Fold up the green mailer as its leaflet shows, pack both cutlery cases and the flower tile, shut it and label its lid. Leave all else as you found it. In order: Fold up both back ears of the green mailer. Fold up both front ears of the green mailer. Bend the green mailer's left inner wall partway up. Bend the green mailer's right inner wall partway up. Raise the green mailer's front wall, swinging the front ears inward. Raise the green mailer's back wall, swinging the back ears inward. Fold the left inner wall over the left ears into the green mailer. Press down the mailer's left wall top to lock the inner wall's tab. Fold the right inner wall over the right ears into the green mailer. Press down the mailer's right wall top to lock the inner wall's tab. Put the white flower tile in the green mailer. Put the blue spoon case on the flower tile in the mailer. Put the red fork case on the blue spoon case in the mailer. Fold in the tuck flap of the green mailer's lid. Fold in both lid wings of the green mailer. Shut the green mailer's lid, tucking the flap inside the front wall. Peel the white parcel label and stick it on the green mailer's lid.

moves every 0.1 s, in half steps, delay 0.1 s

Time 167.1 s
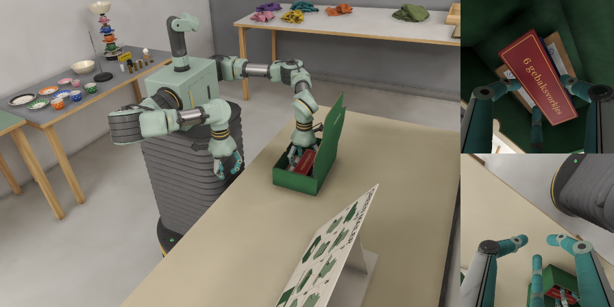C534 R478680492501600501544499590030t500476645i519511645m481511645e417608458 L552701527500600500587500451067t500550647i531480646m468480646e551638598

Rt500511496i487492494m513493494 Lt500503500i503499500m496499500
Rt500496503i506503504m494503504 Lt500504500i504498500m495498500
Rt500502500i496498499m504498499 L499498501t500512500i518491500m482491500
Rt500494503i508505504m492505504 Li519491500m482491500
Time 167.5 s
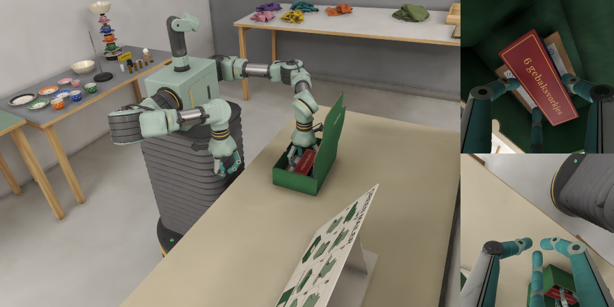C534 R478680492501600501544499590020t500480645i515508644m485509644e417608458 L552701527500600500587500451088t500559647i541475647m458475647e551638598

Lt500505500i515493500m487493500
Lt500498500
hold
hold
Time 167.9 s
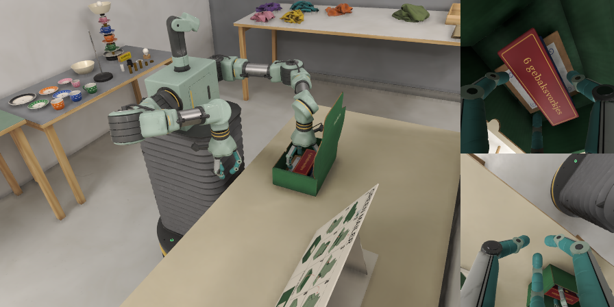C534 R478680492501600501544499590031t500477646i520512646m480512646e417608458 L552701527500600500587500451103t500560647i551470646m449471646e551638597

R501494504500498500500 L500494503
R512484510499484501500 L500482503t500499500
R523474519496468504500 L500468503
R533464524494456505500 L498452504
R537460529494450505500 L498440504
